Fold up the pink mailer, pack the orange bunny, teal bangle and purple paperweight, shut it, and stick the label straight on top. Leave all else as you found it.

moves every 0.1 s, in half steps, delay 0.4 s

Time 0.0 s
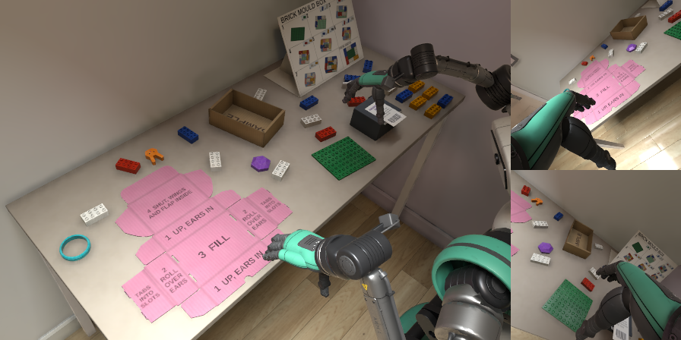C546 R582676483499600500434500575096t515488623i521606624m504606625r487607622l472604602e673660492 L531678360499600500567500426096t515512623i521394624m504394625r487393622l472396602e581691296

hold
R501492499 L501494499
R503480497e492502497 L503482497e489498506
R504464496501500501500e487502493 L503468497501500501500e483490508
R503452497e486494489 L503454497e479480513
R503464497e492492489 L503464497e486480508
R501474499e497486491 L501474499e496480504
R500470500e500476489 L500470500e500472500
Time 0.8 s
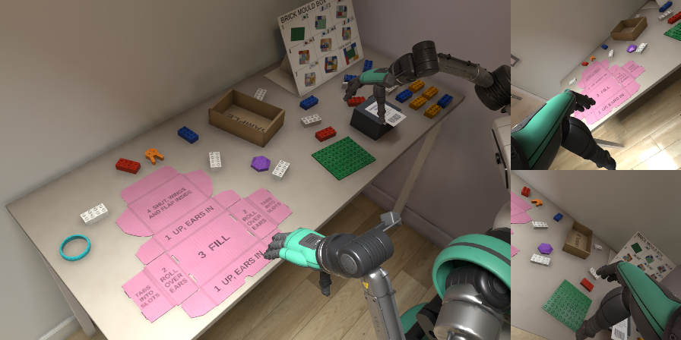C546 R582673483499600500434500575096t515488623i521606624m504606625r487607622l472604602e672660492 L531676360499600500567501426096t515512623i521394624m504394625r487393622l472396602e580691297

R501460499e500470486 L501460499e500462497
R501464499e502474487 L501462499501500501500e501462496
R500474500e502480490 L500472500e503470497
R499472501e500476489 L499470501e501470499
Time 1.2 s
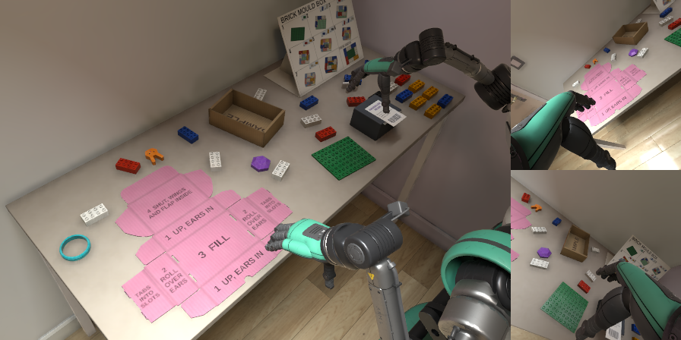C546 R583664482499600500434499575096t515488623i521606624m504606625r487607622l472604602e670657489 L532667360499600501567501426096t515512623i521394624m504394625r487393622l472396602e577685299

R500466500e502474487 L501466501e501464499
R500462500e500472486 L501462501e501460499
R500462500e500470486 L500462500e503458497
R500468500e502472487 L500466500e503462497
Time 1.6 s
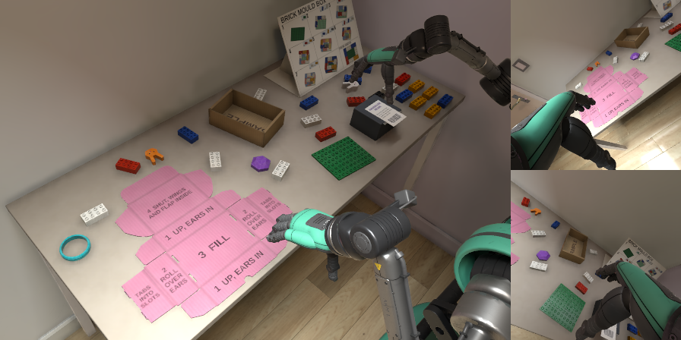C546 R583656482499600500434499575096t515488623i521606624m504606625r487607622l472604602e670651486 L532660360498600501567502426096t515512623i521394624m504394625r487393622l472396602e577678298

R499468501e502472487 L500466500e501462499
R499466501e500474486 L499464501e500462500
R500466500e499474484 L499464501499500499500e500460500
R500460500e497472483 L500460500e500456500
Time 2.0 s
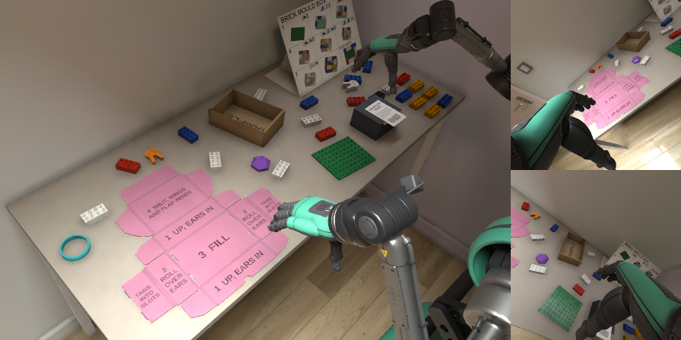C546 R583649482499600500434499575096t515488623i521606624m504606625r487607622l472604602e670644483 L532652360499600501567502426096t515512623i521394624m504394625r487393622l472396602e578669298

R499464501e495474483 L500462500e500460500
R497476503e493484484 L499470501e500470503
R499486504499500499500e494494486 L497482503e501482504
R499496501e494504491 L499494504e500494506
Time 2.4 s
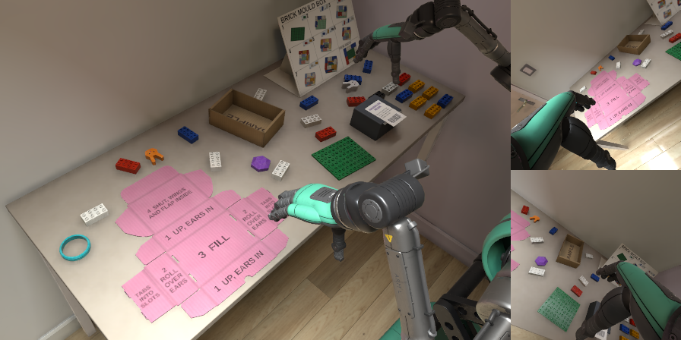C546 R583642482499600500434499575096t515488623i521606624m504606625r487607622l472604602e670640481 L531645360499600501567501426096t515512623i521394624m504394625r487393622l472396602e577663298

L500502503e497504506
L500502500e497504503
R499494501 L500496500500500500500
hold
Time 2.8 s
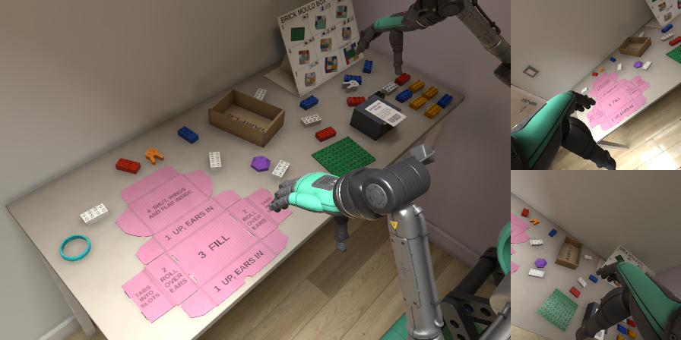C546 R582637483499600500434500575096t515488623i521606624m504606625r487607622l472604602e669636477 L531640360499600501567501426096t515512623i521394624m504394625r487393622l472396602e578656298

L501496499 B500501500
B501505500
B504513501
B507522501
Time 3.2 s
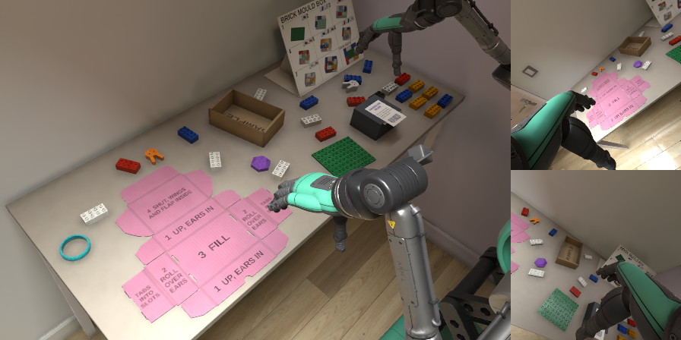C546 R582638483500600500434500575096t515488623i521606624m504606625r487607622l472604602e668637477 L531641361500600500567500426096t515512623i521394624m504394625r487393622l472396602e577657299

B509530502
B511537502
B513544503
B515550503
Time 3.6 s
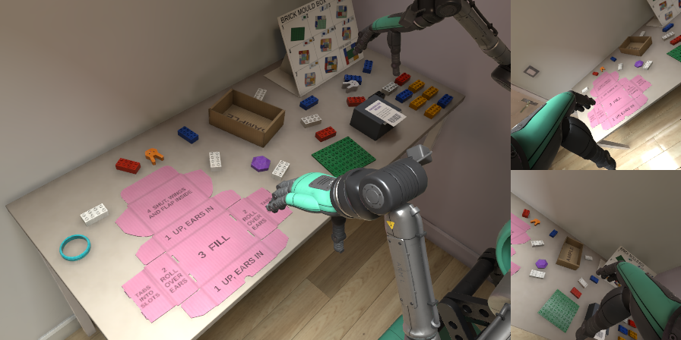C546 R580637482499600500434500575096t515488623i521606624m504606625r487607622l472604602e666637476 L529640359499600500567501426096t515512623i521394624m504394625r487393622l472396602e575657298

B517556503
B518560503
R496500499 B519564504
B519567504
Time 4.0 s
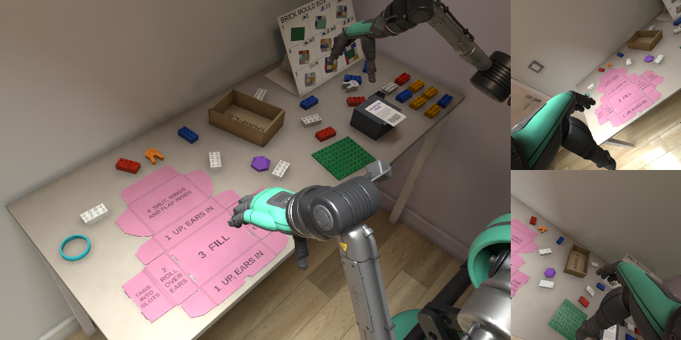C546 R562638473499600500433500574096t515488623i521606624m504606625r487607622l472604602e651637469 L513640350499600500568501427096t515512623i521394624m504394625r487393622l472396602e561657290

B520569504
B520569504
B521568504
B520567504
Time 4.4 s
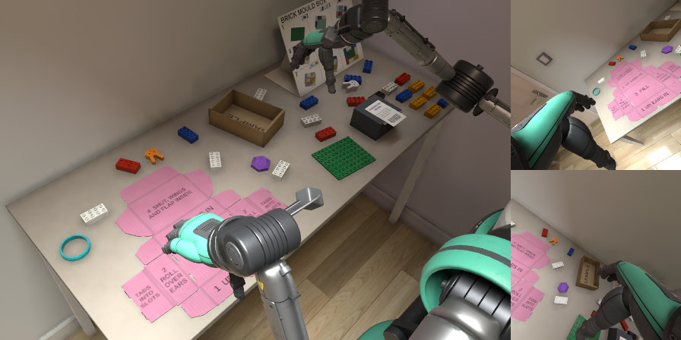C546 R536638460499600500432500574096t515488623i521606624m504606625r487607622l472604602e626637457 L488640337499600500569501427096t515512623i521394624m504394625r487393622l472396602e538657278

B519564504
B518561504
B517556503
B515551503
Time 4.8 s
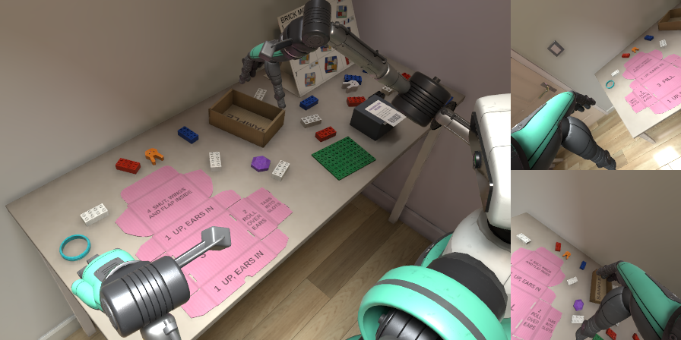C546 R504638444500600500431500573096t515488623i521606624m504606625r487607622l472604602e591637440 L457640319500600500570501428096t515512623i521394624m504394625r487393622l472396602e505657259

B513545502
B511538502
B509531502
B507523502
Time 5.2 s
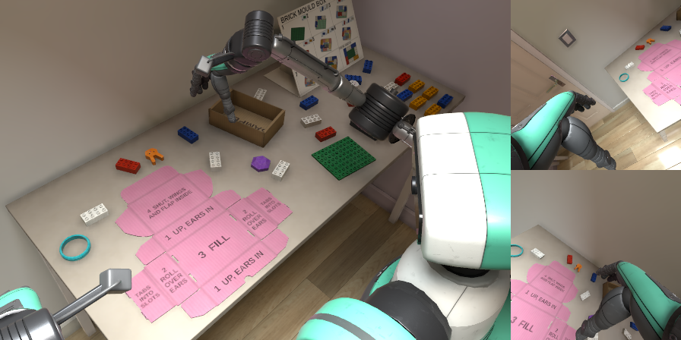C546 R483638432500600500431500572096t515488623i521606624m504606625r487607622l472604602e572637431 L437641307500600500570501429096t515512623i521394624m504394625r487393622l472396602e488657249

B505515501
hold
hold
hold
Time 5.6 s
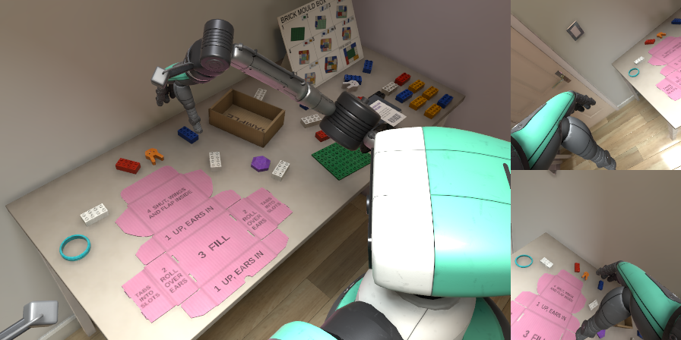C546 R468638424500600500430500572096t515488623i521606624m504606625r487607622l472604602e556637423 L423641299500600500571501429096t515512623i521394624m504394625r487393622l472396602e474657240

hold
hold
hold
hold
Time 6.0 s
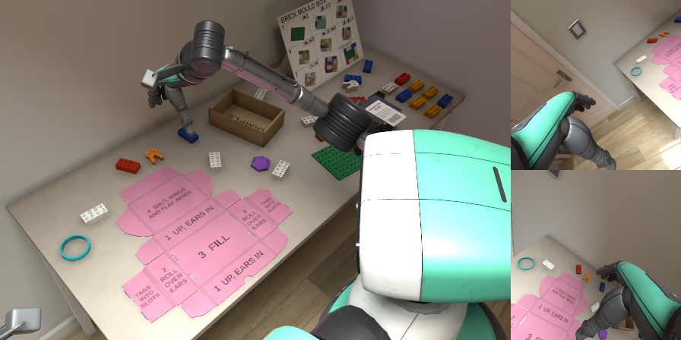C546 R466638423500600500430500571096t515488623i521606624m504606625r487607622l472604602e552637421 L421640298500600500571501429096t515512623i521394624m504394625r487393622l472396602e470657238

hold
hold
Lt500501500i500499500
Lt500506498i500493497m500496498r500499499
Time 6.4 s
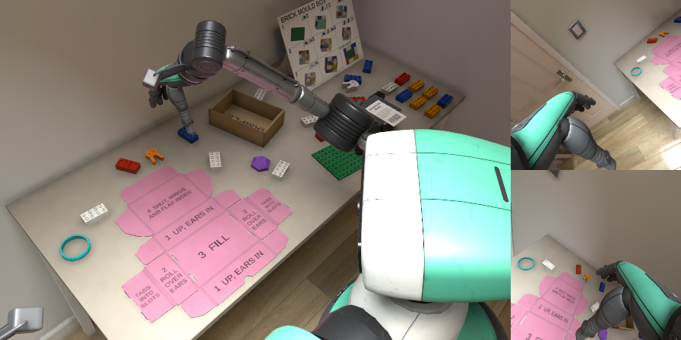C546 R466638423500600500430500571096t515488623i521606624m504606625r487607622l472604602e552637421 L421640298500600500571501429096t515512623i521394624m504394625r487393622l472396602e470657239

Lt500514493i500484491m500489494r500492496l500496497
Lt502520487i500478485m500481487r500484490l499489492
Lt502519486i500481486m500481486r500482487l499485488
Lt499511490r500488490l498484486
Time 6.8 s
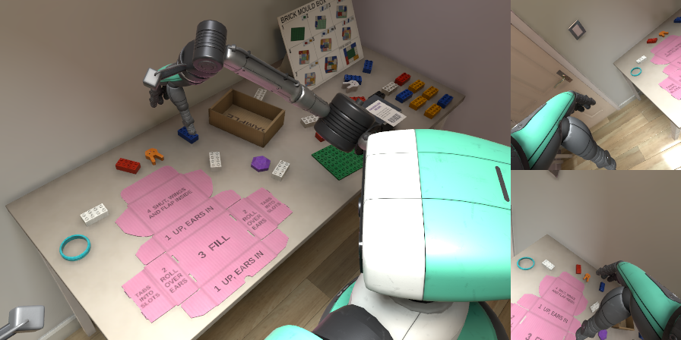C546 R466638423500600500430500571096t515488623i521606624m504606625r487607622l472604602e552637421 L421640298499600500571501429096t515512623i521394624m504394625r487393622l472396602e470657239

Lt499504495i500495494m500493494r500493494
Lt499502497r500494495
Ll499496495
Rm500499500
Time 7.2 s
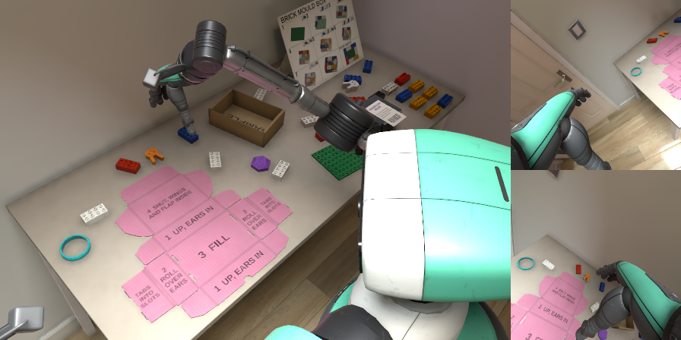C546 R466638423500600500430500571096t515488623i521606624m504606625r487607622l472604602e552637421 L421640298499600500571501429096t517533610i521373611m504374612r487377611l471384594e470657239

Ri498500500m500488501r500494501l500499500
Ri496500500m500457488r500467498l502482507
Ri495500500m502442464r502438474l505451500
Ri496500500m502454454r502443453l507437475
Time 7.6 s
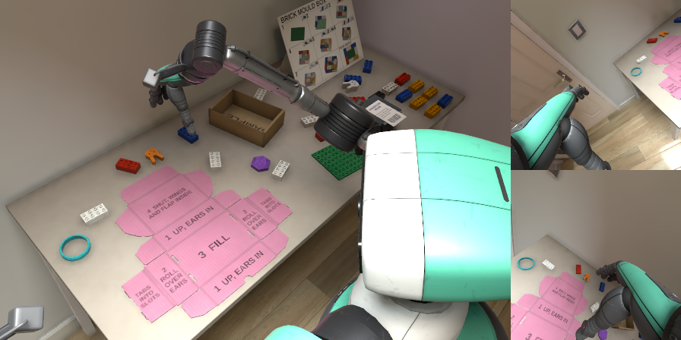C546 R466638423500600500430500571096t515488623i521606624m504606625r487607622l472604602e552637421 L421640298499600500571501429096t516536606i521370607m504370608r487370605l470377586e470657239

Rm502478464r503467451l505454453
Rr502492470l503481460
Rm500498493r500499490l500499479
Rm500500495l501500496
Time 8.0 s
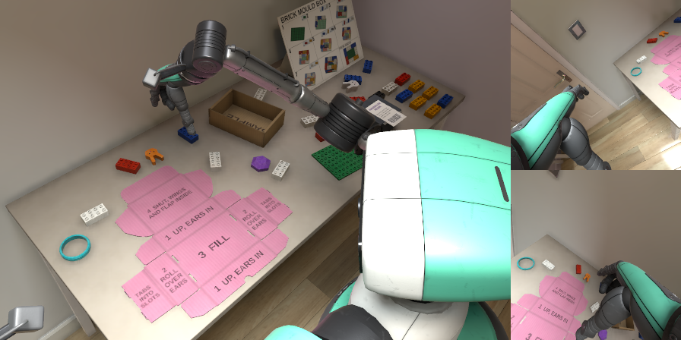C546 R466638423500600500430500571077t515488623i517605624m504555604r487558611l474571608e552637421 L421640298499600500571501429096t515537606i521370607m504370608r487369604l470376585e470657239

Rr500501496l501501496 L500500500
Rl500501497 L500504503500502500500
Rl500501498 L497512506499504499500
Rr500500499 L494522511499508499500
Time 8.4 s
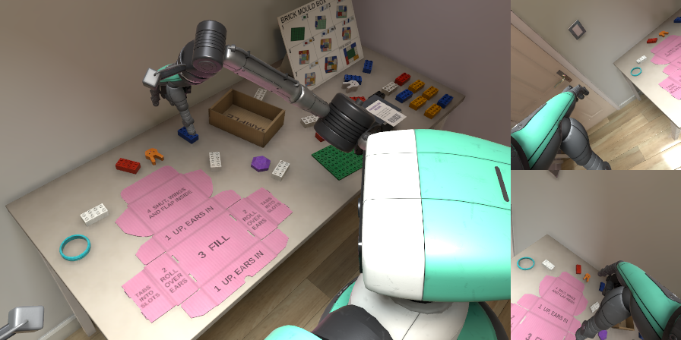C546 R466638423500600500430500571072t515488623i515605624m506543577r490540570l478538563e552637421 L421640298499600500571501429096t515537606i521370607m504370608r487369604l470376585e470657239

L493532518499512496500e497518508
L491542525499516496500e494524514
L490550532499520496500e494526514
L493558541500524494500e494528517
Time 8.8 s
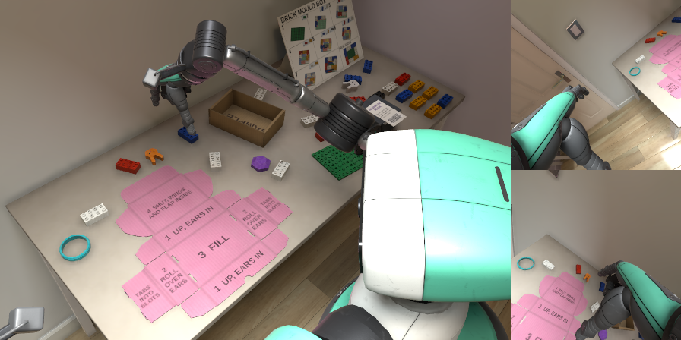C546 R466637423500600500430500571072t515488623i515605624m506544574r490541566l478539560e552637421 L420642299500600500569500428096t515537606i521370607m504370608r487369604l470376585e470657239

L495564549500528494500e493532521
L501568558501532496500e491532525
L505576568501536496500e491536528
L511576576503538497500e490536535
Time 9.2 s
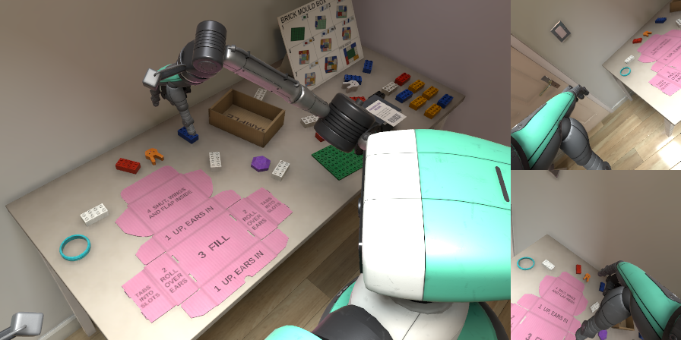C546 R466638423500600500430500572072t515488623i515605624m506544574r490540566l479539560e552637421 L419652305503600498559497419096t515537606i521370607m504370608r487369604l470376585e469661241

L519576585501540499500e488534539
L529576592503544500500e487532544
L537574598506546500500e487532547
L543568601507546501500e487528549
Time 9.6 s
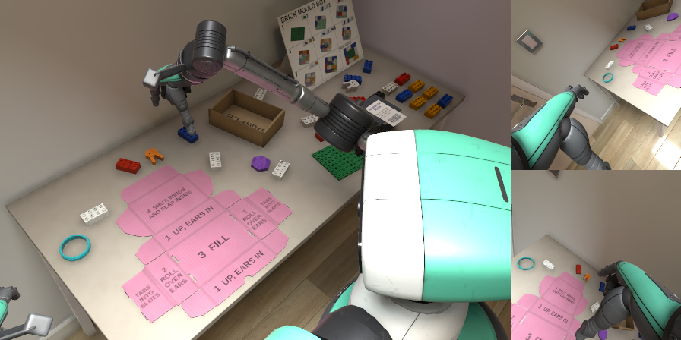C546 R466637423500600500430500571072t515488623i515605624m506544574r490540566l479539560e552637421 L419668318507600497537495407096t515537606i521370607m504370608r487369604l470376585e467667246

L550564600506546503500e487524549
L557558595506544506500e487518549
L561554591506544506500e488516548
L563548584506542506500e490510547
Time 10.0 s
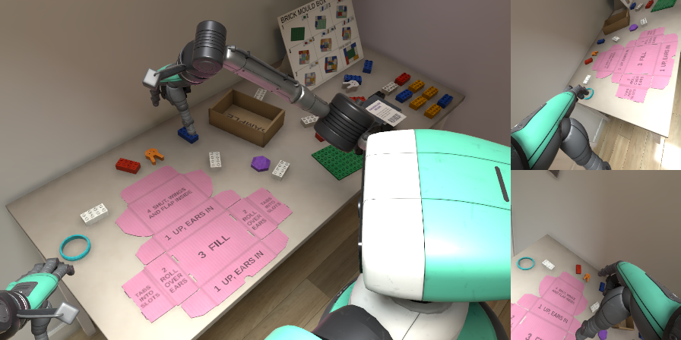C546 R466638423500600500430500572072t515488623i515605624m506544574r490540566l479539560e552637421 L426684338506600497506496400096t515537606i521370607m504370608r487369604l470376585e464674255

L561544574506540506500e491506542
L559538566506536509500e491504540
L553534554504532507500e493502535
L548528546503528506500e494500531
